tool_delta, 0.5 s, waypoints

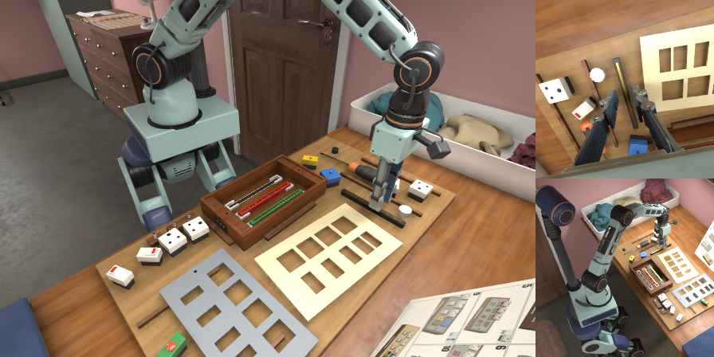R 244 432 487, 1 100 0, -73 0 -68, 28. Base. Camera 1278, -1 61 79, 100 1 0

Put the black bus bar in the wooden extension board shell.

R500501519500500499500 B500500500
